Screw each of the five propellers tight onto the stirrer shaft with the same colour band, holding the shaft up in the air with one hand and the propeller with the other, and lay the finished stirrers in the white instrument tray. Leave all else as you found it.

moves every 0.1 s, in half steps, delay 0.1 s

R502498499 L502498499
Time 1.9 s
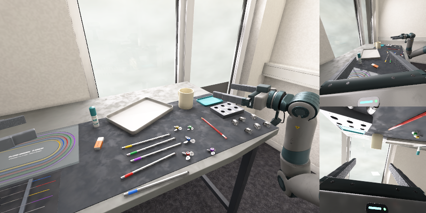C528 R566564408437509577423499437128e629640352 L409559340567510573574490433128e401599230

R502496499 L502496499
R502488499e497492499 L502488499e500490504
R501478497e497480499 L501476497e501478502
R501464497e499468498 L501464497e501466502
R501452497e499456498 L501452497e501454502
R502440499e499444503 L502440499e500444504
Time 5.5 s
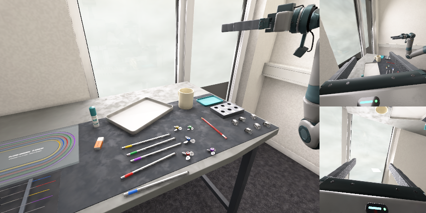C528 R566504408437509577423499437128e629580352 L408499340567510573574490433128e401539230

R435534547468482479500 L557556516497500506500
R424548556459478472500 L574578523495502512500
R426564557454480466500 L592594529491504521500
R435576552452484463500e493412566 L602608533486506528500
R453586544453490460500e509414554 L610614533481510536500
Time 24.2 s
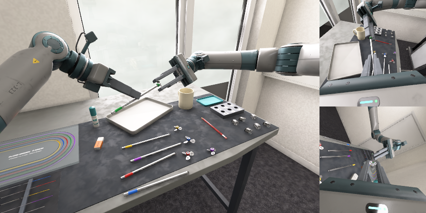C528 R496550389428518433444428540026e613528383 L480554374567561542565480426007e419545268

R500498496390528396500
R500498496390528396500
R500498496390528396500
R500498496390528396500e482454508
R500498496388526397500
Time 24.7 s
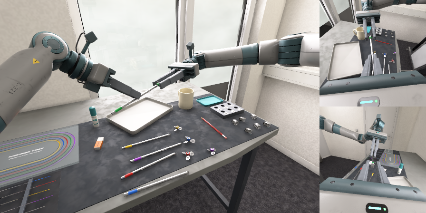C528 R496550389428519433437522574026e613521385 L480554374567561542565480426007e419545268

R500496496388526397500
R500496496388526397500
R500496496388528397500
R500496496407524414500
R501496497439516443500
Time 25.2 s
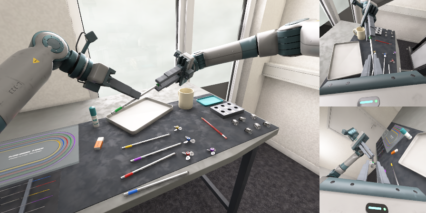C528 R496550389428519433493594534026e610512386 L480554374566562542565480426007e419545268

hold
hold
hold
R498498496498500501500
hold
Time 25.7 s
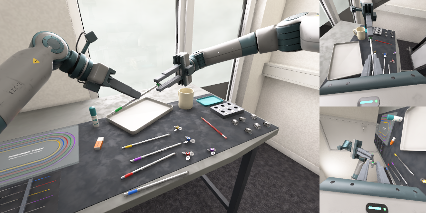C528 R496550389429520433519598508026e609508386 L480554374567562542565480426007e419546268

R500496496498500501517
hold
R501498497
R501498497
R501498497519496517500
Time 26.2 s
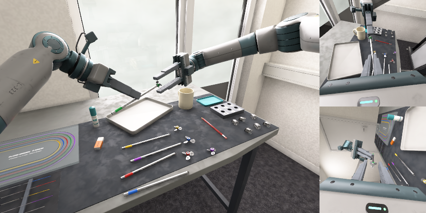C528 R496550389429519432519598507043e609509386 L480554374567562542565480426007e419546268

R500498496551486547500e497520499
R501498497581478576500
R501498497600472594500
R501498497607470599500
R501498497609470602500
